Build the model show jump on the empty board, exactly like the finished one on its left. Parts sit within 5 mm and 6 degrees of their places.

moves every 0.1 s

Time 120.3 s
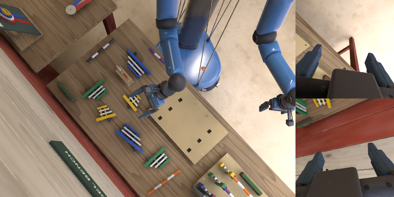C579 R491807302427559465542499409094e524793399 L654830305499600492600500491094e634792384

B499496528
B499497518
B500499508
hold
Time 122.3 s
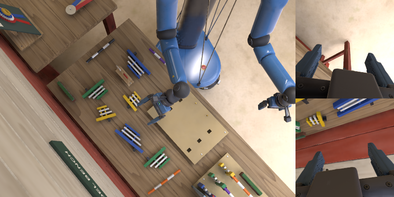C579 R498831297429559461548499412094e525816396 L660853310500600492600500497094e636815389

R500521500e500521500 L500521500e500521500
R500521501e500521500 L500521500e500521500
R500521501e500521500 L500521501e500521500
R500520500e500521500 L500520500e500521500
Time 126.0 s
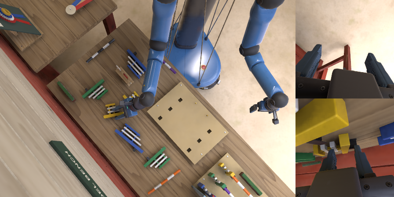C579 R458872303427563476531500405040e516846394 L661882311500600492600500497094e636845388

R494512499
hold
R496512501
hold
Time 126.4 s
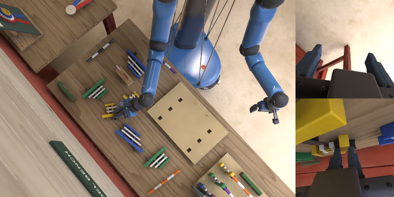C579 R457873302426563476530500405016e516846393 L661883310500600492600500497094e636845388

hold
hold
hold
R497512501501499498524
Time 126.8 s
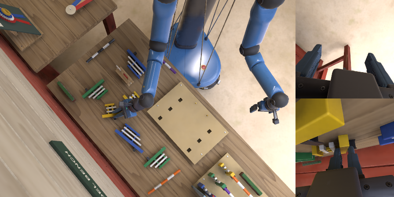C579 R457873302426563477529500404016e516846393 L661883311500600492600500497094e636845388

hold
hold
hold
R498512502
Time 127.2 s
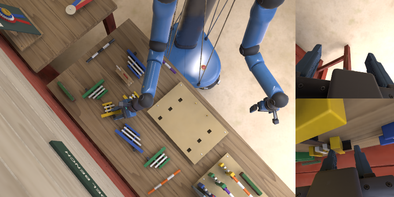C579 R457873302425563477530501405039e516846393 L660882310500600492600500497094e636845388

hold
R500511502
R504508503
R509503504
R515497506
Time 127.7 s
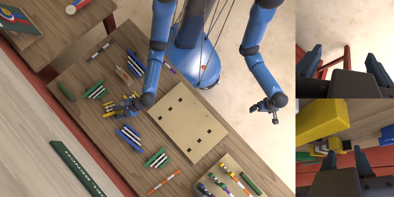C579 R459873303426564477530501405040e516846394 L660883310500600492600500497094e636845388

R518489506
R519484506
R518484506
R513488504
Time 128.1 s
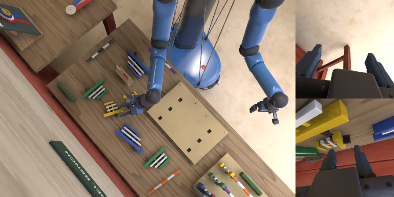C579 R467866306427564477530500405040e518847397 L660882310500600492600500497094e636845388

R508493502
R504497501
hold
hold
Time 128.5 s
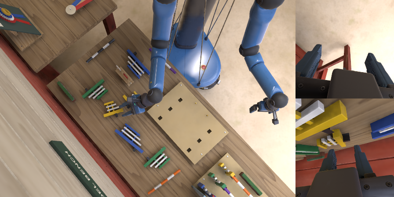C579 R469865306427564477530500405040e519847397 L660882310500600492600500497094e636845388

R511499507
R522498514500499500500
R522499516500498500500
R516501513
